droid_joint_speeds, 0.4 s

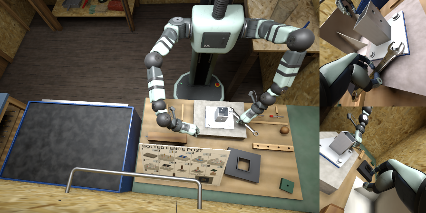R joints 106 24 46 53 -12 -57 -79, 637 -92 191, 6 33 -94, 15 93 34, 15, tips 13 20 105, 13 59 106, 6 37 62, -8 34 56. L joints 132 17 -2 107 -23 -3 -58, 519 186 85, 4 0 -100, -68 73 -3, 7, tips 16 -24 91, 17 -49 93, 6 -38 53, -9 -36 47. Torso joints 707. Base. Camera 889 -161 1136, -38 -12 -92, -10 99 -9

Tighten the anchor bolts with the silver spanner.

[0.00, 0.00, 0.00, 0.00, 0.00, 0.00, 0.00, 0.81, 0.000, 0.000, 0.000, 0.000, 0.000, 0.000, 0.000, 0.000, 0.000, 0.000, 0.000, 0.000, -0.03, -0.01, 0.01, -0.05, -0.02, -0.06, -0.03, 1.00, 0.000, 0.000, 0.000, 0.000, 0.000, 0.000, 0.000, 0.000, 0.000, 0.000, 0.000, 0.000, 0.000, 0.000, 0.000, 0.000]
